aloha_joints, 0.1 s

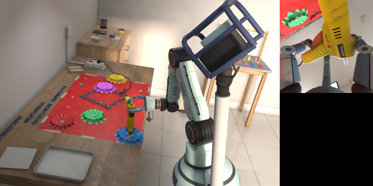R joints 66 31 135 -75 -93 -19, 341 -269 930, 98 18 -9, -2 51 86, 76, tips 0 -51 147, 64 35 148, -12 9 145. Torso joints 158. Base. Camera 222 1124 1722, 4 -89 -45, -99 -11 13
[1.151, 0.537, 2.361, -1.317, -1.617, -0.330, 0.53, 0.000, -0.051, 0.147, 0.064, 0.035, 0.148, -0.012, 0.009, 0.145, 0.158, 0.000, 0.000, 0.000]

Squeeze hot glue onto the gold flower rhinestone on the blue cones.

[1.160, 0.485, 2.366, -1.317, -1.600, -0.266, 0.42, 0.000, -0.040, 0.146, 0.058, 0.031, 0.150, -0.010, 0.001, 0.143, 0.158, 0.000, 0.000, 0.000]
